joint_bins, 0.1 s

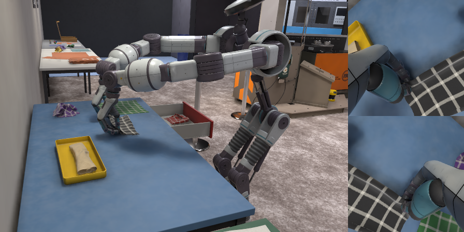R joints 115 28 -104 72 88 -71 44, 837 -123 888, -49 -2 -87, 87 0 -49, 0, tips 21 51 151, 28 69 154, 5 64 152. L joints 114 26 -102 70 87 -73 45, 839 95 886, -50 1 -87, -87 -1 50, 0, tips 24 -54 151, 31 -72 154, 6 -67 153. Torso joints 453. Base. Camera 1093 1460 1433, -36 -88 -33, -93 36 4

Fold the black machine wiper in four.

128 128 128 128 128 128 128 0 128 128 128 128 128 128 128 128 128 128 128 128 128 128 128 128 0 128 128 128 128 128 128 128 128 128 128 128 128 128
